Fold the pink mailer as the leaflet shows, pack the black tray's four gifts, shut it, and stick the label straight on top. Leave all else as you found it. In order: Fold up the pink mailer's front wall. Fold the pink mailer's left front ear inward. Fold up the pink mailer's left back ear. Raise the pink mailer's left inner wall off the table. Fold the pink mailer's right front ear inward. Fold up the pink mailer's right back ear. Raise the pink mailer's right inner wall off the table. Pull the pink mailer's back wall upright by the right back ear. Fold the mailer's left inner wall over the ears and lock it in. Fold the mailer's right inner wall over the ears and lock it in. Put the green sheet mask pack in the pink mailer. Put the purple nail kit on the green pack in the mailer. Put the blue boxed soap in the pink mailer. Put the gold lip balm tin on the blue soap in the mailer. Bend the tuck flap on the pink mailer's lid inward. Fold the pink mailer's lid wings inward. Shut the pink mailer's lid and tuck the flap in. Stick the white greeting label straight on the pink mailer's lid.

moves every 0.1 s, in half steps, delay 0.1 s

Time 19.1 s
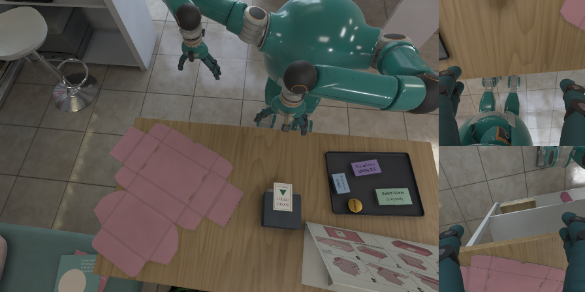C569 R474691395500600500597500475126t500425646i512574647m488574647e452656462 L541679332499600499403499526126t500575645i512426647m488426647e615634327

hold
B500499500
B500497500
B500494501
B500491501
B499488501
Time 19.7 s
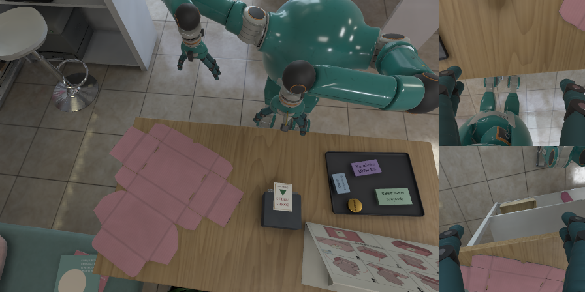C569 R473691395500600500597500475126t500425646i512574647m488574647e450656463 L540679332499600499403499526126t500575645i512426647m488426647e614634327

B499485502
B499483503
B499480503
B499477502
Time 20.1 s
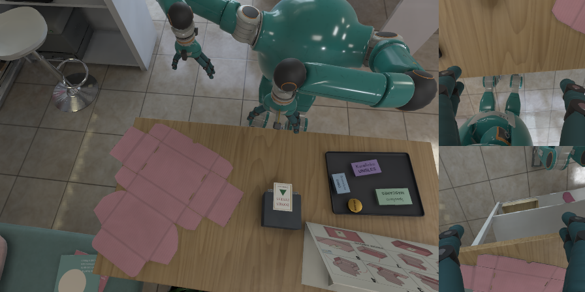C569 R467691396500600500597500475126t500425646i512574647m488574647e444656464 L535679334499600499403499526126t500575645i512426647m488426647e608634329

B499475503
B499473503
B499471504
B499469504
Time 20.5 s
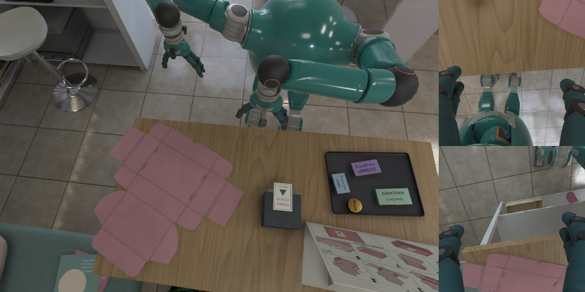C569 R457691398500600500597500476126t500425646i512574647m488574647e434656466 L525679337499600499403499525126t500575645i512426647m488426647e599634333

B499467504
B499465504
B498464504
B498463504
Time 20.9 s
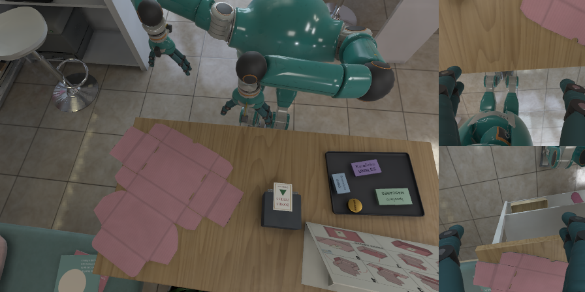C569 R444691401500600500597500477126t500425646i512574647m488574647e419656468 L513679340499600499403499523126t500575645i512426647m488426647e586634337

B499462505
B499462505
B498461505
B498461504
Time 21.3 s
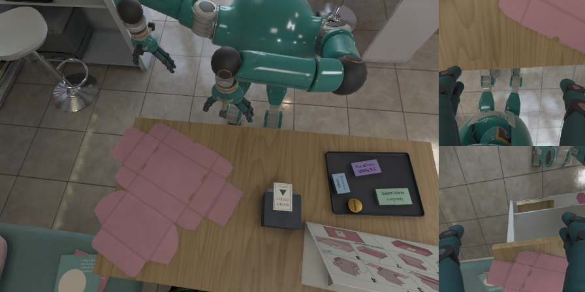C569 R428691404500600500598500479126t500425646i512574647m488574647e403656471 L498679344499600499402499522126t500575645i512426647m488426647e572634342

B498461505
B499461505
B499461505
B499462504
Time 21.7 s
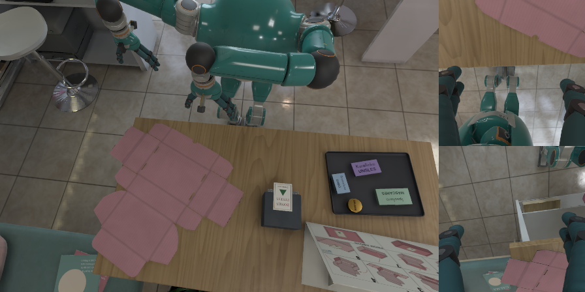C569 R412691407500600500598500480126t500425646i512574647m488574647e386656473 L483679348499600499402499521126t500575645i512426647m488426647e557634347

B498463504
B498464504
B499466504
B499467504
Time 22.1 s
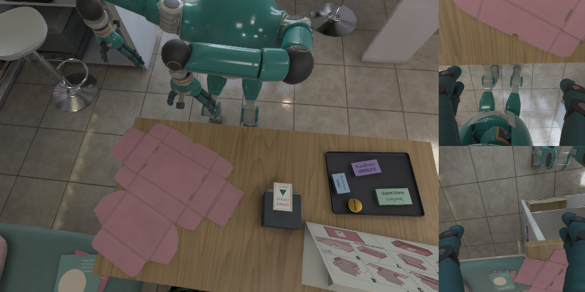C569 R397691409500600500598500481126t500425646i512574647m488574647e370656475 L468679351499600499402499519126t500575645i512426647m488426647e542634352

B499469504
B499471504
B499473504
B499475503
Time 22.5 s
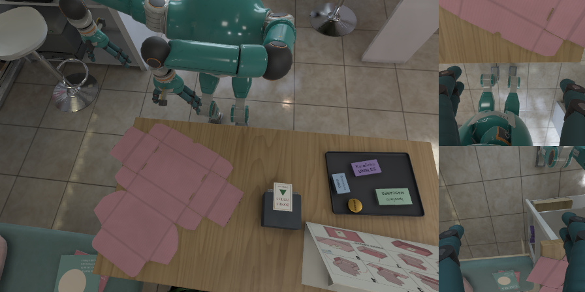C569 R384691411500600500598500483126t500425646i512574647m488574647e356656477 L456679354499600499402500518126t500575645i512426647m488426647e530634355

B499477502
B499479502
B499482502
B499485502
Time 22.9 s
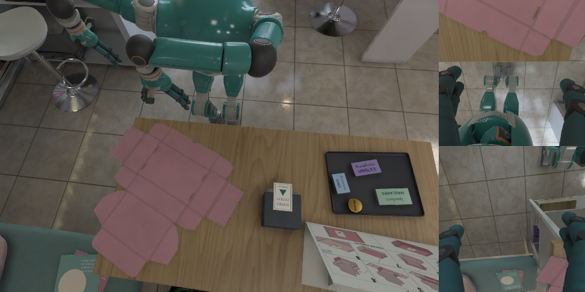C569 R374691413500600500599500483126t500425646i512574647m488574647e346656478 L447679356499600499402500517126t500575645i512426647m488426647e520634358

B499488502
B500491501
B500494501
hold
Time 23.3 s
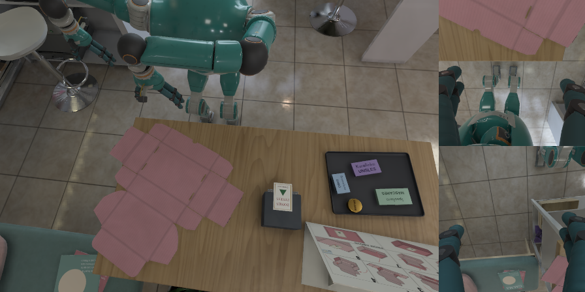C569 R369691413500600500599500484126t500425646i512574647m488574647e340656479 L442679357499600499401500517126t500575645i512426647m488426647e516634359

hold
hold
hold
hold
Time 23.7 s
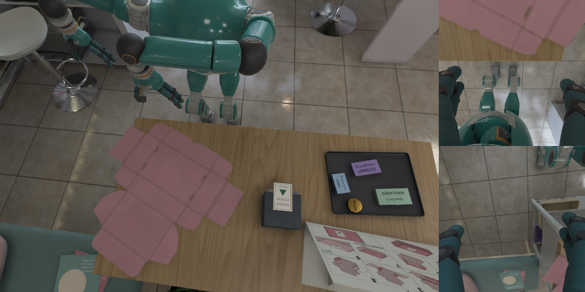C569 R368691413500600500599500484126t500425646i512574647m488574647e340656479 L441679357499600499401499517126t500575645i512426647m488426647e515634359

R498502499498498499500
R497502497
R497502497498496499500
R496502494498494499500e495512496
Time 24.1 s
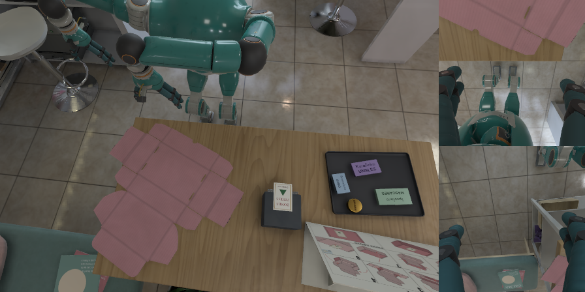C569 R368692413501600499599499485126t500425646i512574647m488574647e340656479 L441679357499600499401499517126t500575645i512426647m488426647e515634359

R494502493496494499500e495516496
R494504493496492499500e494518498
R494504493494492498500e497516503
R493504491494490498500e496516499
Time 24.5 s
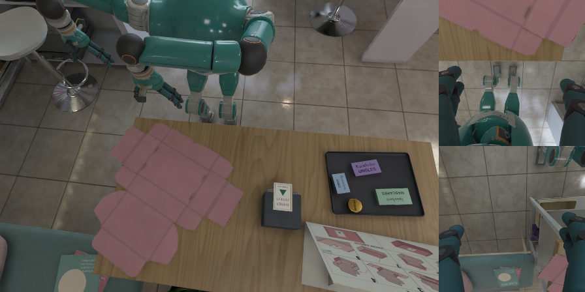C569 R367692412502600497599498490126t500425646i512574647m488574647e339659478 L441679357499600499401499517126t500575645i512426647m488426647e515634359

R491506490494488498500e496518499
R490508487494488498500e494522498
R491508486493488497500e495522496
R491508484493486497500e494524493
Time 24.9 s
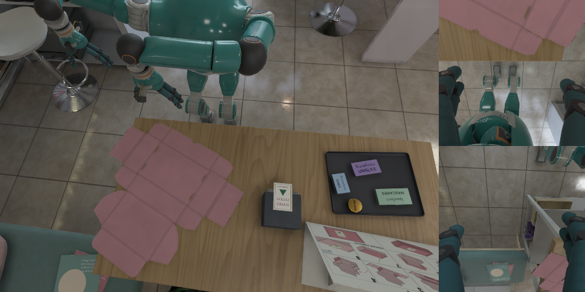C569 R365694409504600493600496498126t500425646i512574647m488574647e338664478 L441679357499600499401499517126t500575645i512426647m488426647e515634359

R491508484493484497500e494526493
R490510481492482499500e494528489
R491510479490480498500e494530489
R492510477490480498500e494530489
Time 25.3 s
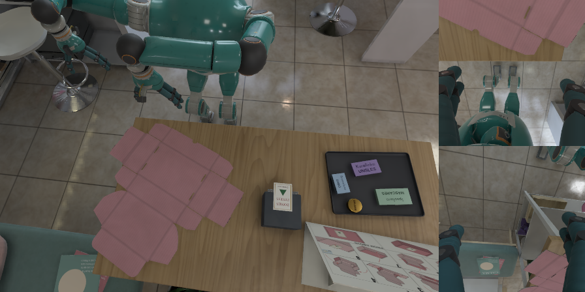C569 R363695405507599488599494511126t500425646i512574647m488574647e336669476 L441679357499600499401499517126t500575645i512426647m488426647e515634359

R493510476490480498500e494530483
R492512471490478498500e493534480
R493512469489476500500e494530478
R495512468488474502500e493532474
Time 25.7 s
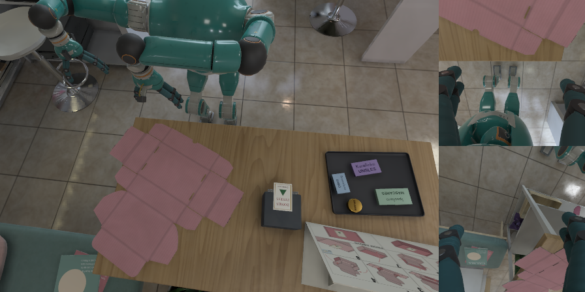C569 R361698400511598482596494527126t500425646i512574647m488574647e335676473 L441679357499600499401499517126t500575645i512426647m488426647e515634359

R498512467488474502500e494530472
R500512463488472502500e495530470 Le501506498
R501510460488470502500e495528464 Le499502497
R502508458488470504500e497528460
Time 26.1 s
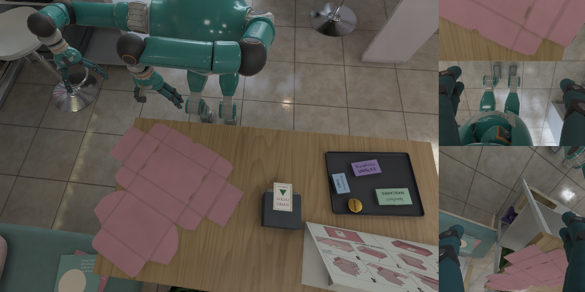C569 R361700392515596476589498546126t500425646i512574647m488574647e334683467 L441679357499600499401500517126t500575645i512426647m488426647e515635359

R504508457488470504500e497530458
R508506454487468506500e498524456
R511506451489468506500e498518456
R514504449488466508500e500516451
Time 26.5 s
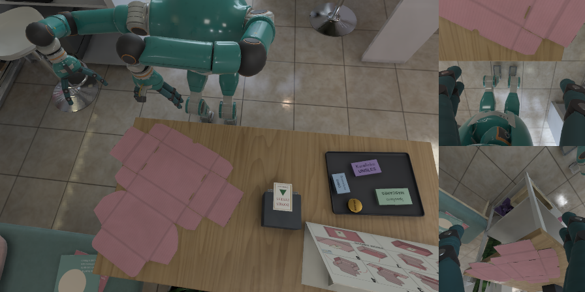C569 R362702382518594472575506566126t500425646i512574647m488574647e333688458 L441679357499600499401500517126t500575645i512426647m488426647e515635359

R518504449488466508500e502516447
R522504451488466508500e504512448
R524502449490464509500e504508448
R529500449492464510500e505502444
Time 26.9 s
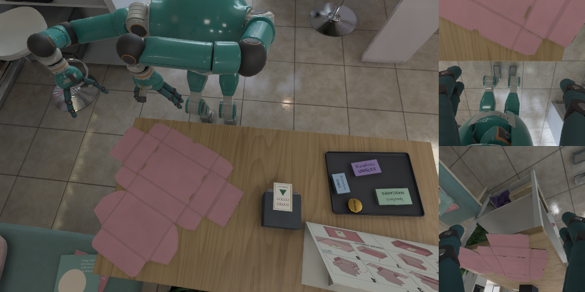C569 R366703371520593469555516582126t500425646i512574647m488574647e333691447 L441679357499600499401500517126t500575645i512426647m488426647e515635359

R533502451492464510500e507500445
R534500453492464510500e508496447
R537500456493464512500e511492446
R539498457495464513500e511486446
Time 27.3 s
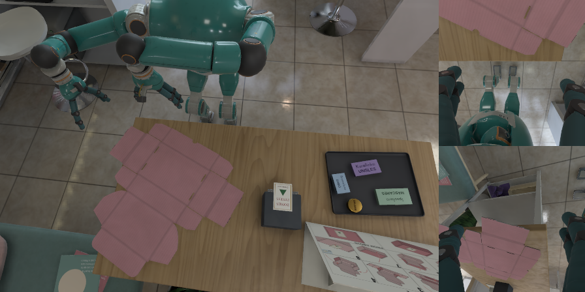C569 R372703360522593469529524593126t500425646i512574647m488574647e335691434 L441679357499600499401500517126t500575645i512426647m488426647e515635359

R536496458495464513500e512480449
R534496462494464515500e512478453
R534492464494466515500e514474454
R531490465494466515500e516470455
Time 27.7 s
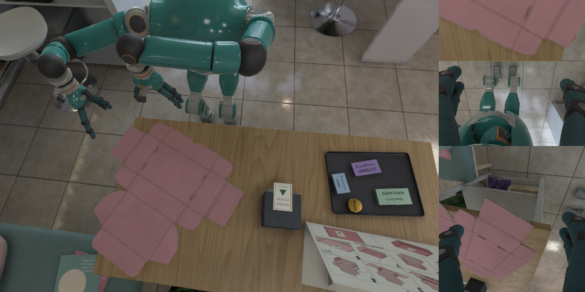C569 R380703351520594472499529596126t500425646i512574647m488574647e337686423 L441679357499600499401500517126t500575645i512426647m488426647e515635359

R529488466493468517500e513468462
R525488469494470519500e514466465 Le501496503
R522486472494470519500e515466467
R521484474494472519500e516460470
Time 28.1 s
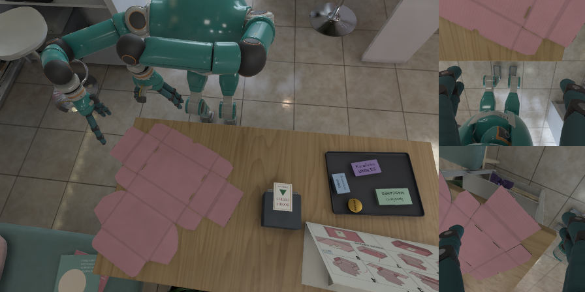C569 R387701344514595472472531591126t500425646i512574647m488574647e341680413 L441679357500600499401500517126t500575645i512426647m488426647e515635359

R517486474496474520500e514458475
R514482475496474520500e513458477
R511480478496476520500e514462480 Le500500500
R507480481496478520500e515464484
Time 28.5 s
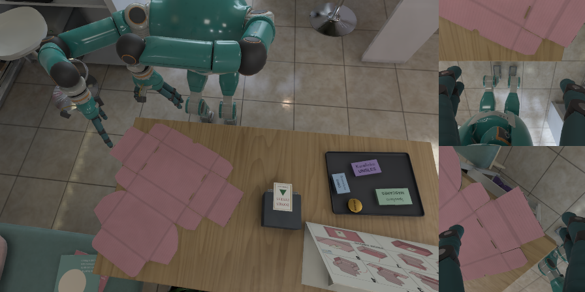C569 R390697338505596472449527582126t500425646i512574647m488574647e344671407 L441679357499600499401500517126t500575645i512426647m488426647e515635359

R505480483497480518500e513460490
R502480484497482518500e512464492
R500478485497482518500e514460493
R497480486497484518500e513464494
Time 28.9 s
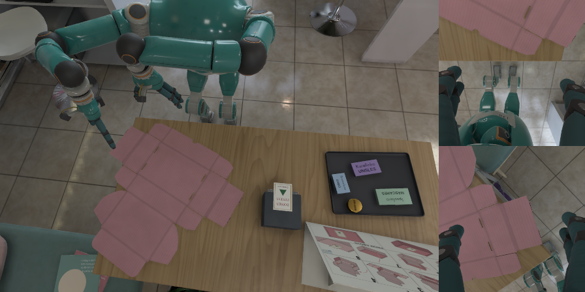C569 R391693334496595469433520572126t500425646i512574647m488574647e347662404 L441679357499600499401499517126t500575645i512426647m488426647e515634359

R496478488497486518500e512466496
R496478490498486516500e512468496
R494478489499488514500e511468500
R493480491499490514500e511470500
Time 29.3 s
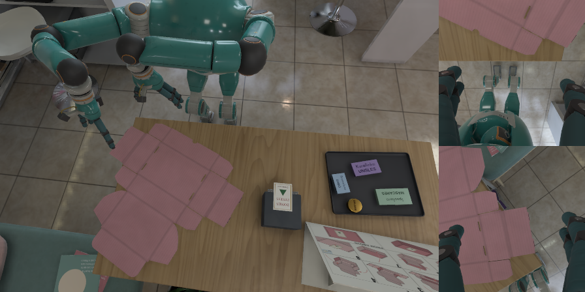C569 R390688331487593467423512563126t500425646i512574647m488574647e350655403 L441679357499600499401499517126t500575645i512426647m488426647e515634359

R491482494499492514500e508476501
R491482494499492513500e508478501
R491484494500494511500e508480501
R493484497498494510500e504482506
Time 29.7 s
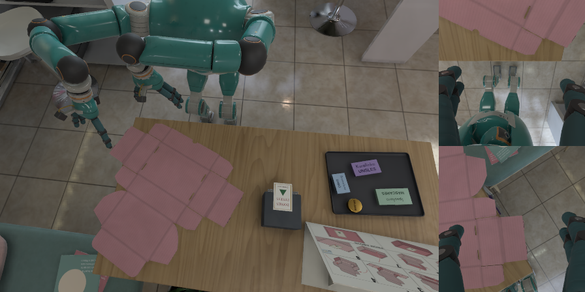C569 R388684329480591465418504557126t500425646i512574647m488574647e352649403 L441679357499600499401499517126t500575645i512426647m488426647e515634359

R493486497499494508500e505484504
R493490497500496506500e506486502
R494492498500498506500e504490501
R496492499500498504500e504490501
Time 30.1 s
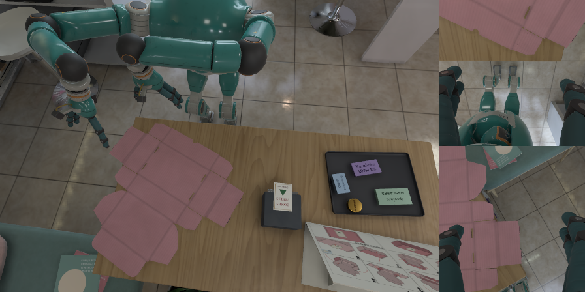C569 R387681328475590464416499554126t500425646i512574647m488574647e353646404 L441679357499600499401500517126t500575645i512426647m488426647e515635359

R498496499
R498496499499500502500
hold
R500500500
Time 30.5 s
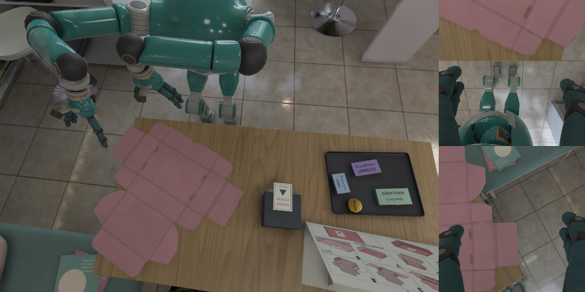C569 R386680328474589463415497553126t500425646i512574647m488574647e354644404 L441679357499600499401499517126t500575645i512426647m488426647e515634359

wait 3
Rt500494497i500506497m500506497
Rt500485491i500516492m500516492
Rt500478484i500524486m500524486
Rt500478483i500523485m500523485
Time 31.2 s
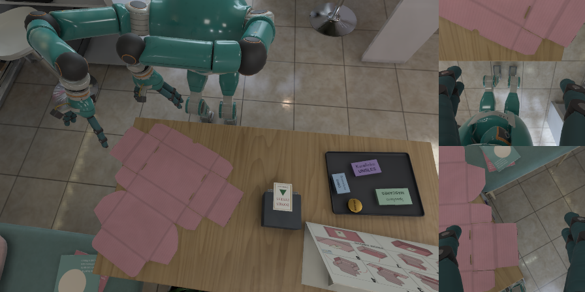C569 R386680328473589463415496553126t500420643i512579644m488579644e354644404 L441679357499600499401499517126t500575645i512426647m488426647e515634359

Ri500515488m500515488
hold
Ri500503497m500503497
hold
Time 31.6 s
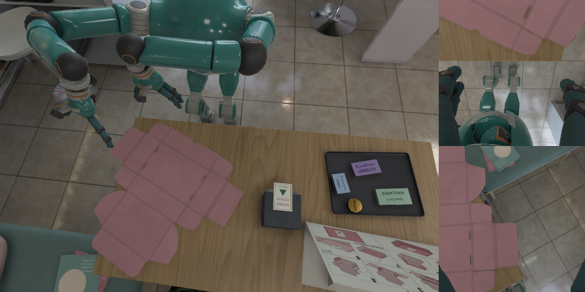C569 R386680328473589463415496553126t500398627i512601630m488601630e354644404 L441679357499600499401499517126t500575645i512426647m488426647e515634359

hold
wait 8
R536520486 L521508495502486505500t500495500i500505500m500505500
R571542474 L543514494503470510500t500488500i500512500m500512500
R586550467 L554518489504464510500t500488500i500512500m500512500
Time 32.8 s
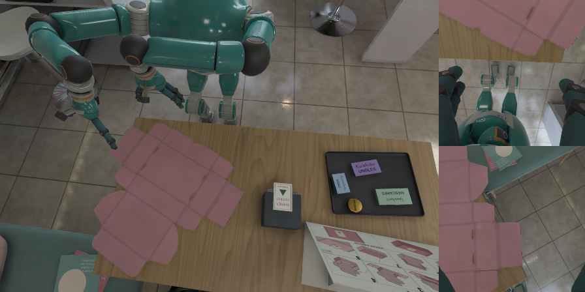C569 R391683326473589463415497553126t500398626i512603628m488603628e355644402 L444680357497600500400497509126t500572646i512429647m488429647e518635359

R583548469 L551518490504464510500t500490500i500511500m500511500
R581548470e554508444 L548518493504466510500t500493500i500511500m500511500
R581548470500498500500e557508447 L550516494504466512500t500495500i500511500m500511500
R583548469 L552518493504464512500t500495500i500511500m500511500
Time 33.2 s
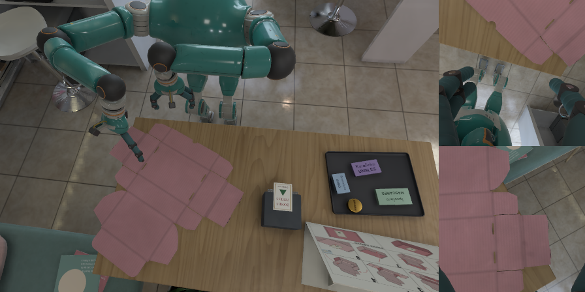C569 R409694319473589464415496553126t500398626i512603628m488603628e366647390 L455684355488599501402488483098t500559646i512444647m488444647e534637357

R583548469 L550518492504464510500t500494499i500511498m500511498
R582548468498500499500 L549518491504466510500t500492500i500511494m500511494
R582548468 L550516492504466510500t500492500i500512489m500512489
R581548470 L550516492504466510500t500491499i500513486m500513486
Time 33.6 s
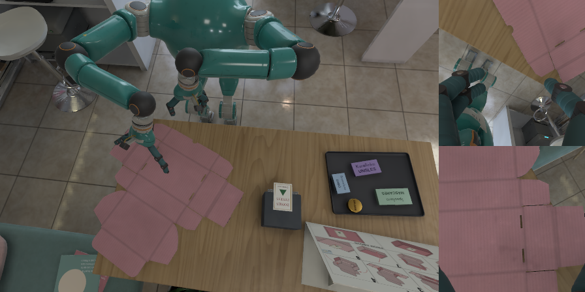C569 R427705312473589464415496553126t500398626i512603628m488603628e380651378 L466688353479598499412481457076t500552646i512459643m488459643e550639358

R578550471 L550518492503466510500t500491495i500504493m500504493e568508525
R568562475 L550518494503466510500t500491492i500503494m500503494e566508528
R553572480 L548516493504466510500t500491488i500502497m500502497e565512530
R529564488 L549518491504464510500t500489491i500501500m500501500
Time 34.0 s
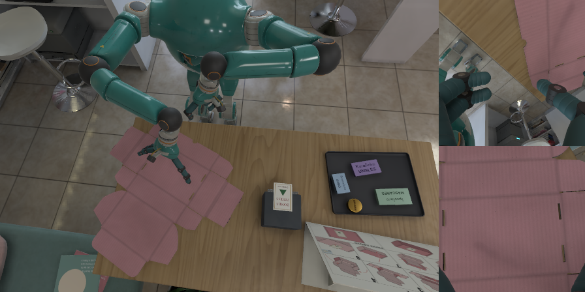C569 R443717307473589464415496553126t500398626i512603628m488603628e396657370 L477692351472596495428476435055t500540640i512468632m488468632e565642363

R509550495 L550518492504464510500t500489498i500505498m500505498
R500534500 L550516494504466512500t500501499i500501499m500501499
R500526500 L548516493504466512500t500501496
R500520500 L548518493504466510500t500501496i500499500m500499500
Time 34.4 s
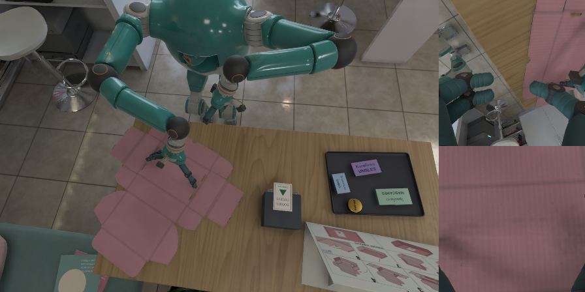C569 R446728306474589463415497553126t500398626i512603628m488603628e400664368 L488695349465593490451472418044t500532634i512471630m488471630e579646371

R500516500 L550518494504466510500t500495499i500505499m500505499
R500510500 L550518492503466510500t500501500i500499500m500499500
L548516493503466510500t500500499
L536514495503472508500
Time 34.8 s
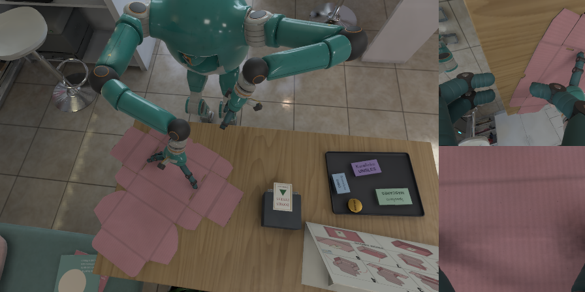C569 R446730306474589463415497553126t500397626i512603628m488603628e400666368 L498699348461590482476472407042t500531631i512472630m488472630e591650381

Rt500501500 L525510497502482505500
L512504498501492503500
L503500499
hold
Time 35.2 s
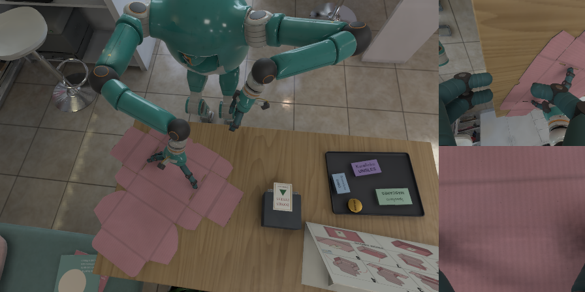C569 R446730306474589463415497553126t500398625i512603628m488603628e400666368 L503701347459589479488472405045t500531630i512469630m488469630e596652387

hold
R500510500 L500500500
R500518500500498500500
R501518503502494501500m500499501
R503516503501490503500
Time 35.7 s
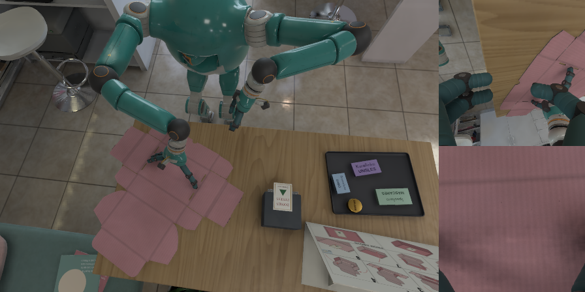C569 R446731306475589462415498552126t500398625i512603628m488604627e400666368 L503701347460589479488472405045t500531630i512469630m488469630e596652387

R508518507501484503500
R509516510503478503500m500497503
R511516511503474503500m500496503
R510516508503474503500m500495504
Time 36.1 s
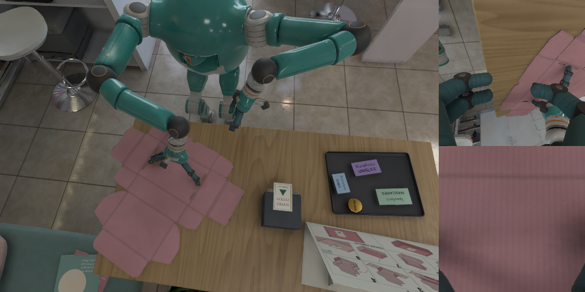C569 R448731307479589460410498543126t500398625i512603628m488605626e398666368 L503701347460589479488472405045t500531630i512469630m488469630e596652387

R512516509503474503500m500494505
R512516509503472503500m500494504e488498504
R512518509503472503500m500493505e490498503
R512518509503474503500
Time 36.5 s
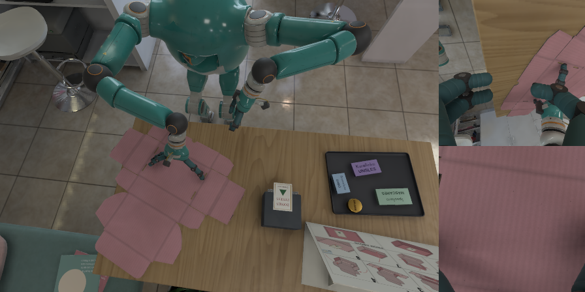C569 R450731308486589457404498528126t500398625i512603628m488604627e395665369 L503701347460589479488472405045t500531630i512469630m488469630e596652387

R512518509501474503500
R512518507501472503500
R512518507501472503500m500494504
R512518507501472503500
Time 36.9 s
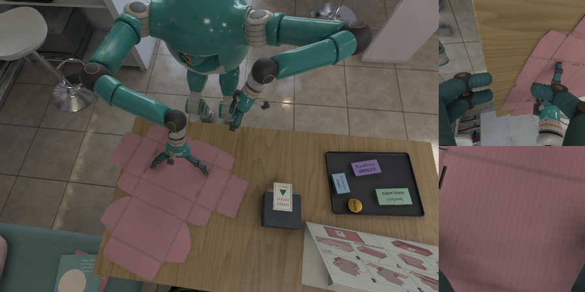C569 R453730310492589455401498513126t500398625i512603628m488602628e393664370 L503701347460589479488472405045t500531630i512469630m488469630e596652387

R512518509501474503500
R512520509501474503500
R512520509501472503500
R510520508504472501500m500497502
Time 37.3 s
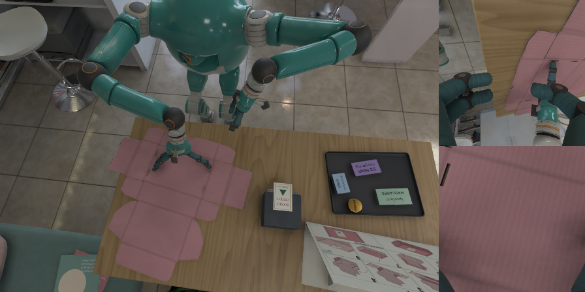C569 R455730311499589454400497497126t500398625i512603628m488601629e391664371 L503701347460589479488472405045t500531630i512469630m488469630e596652387

R508520507504478501500
R507520505501484503500
hold
R501520503501492503500
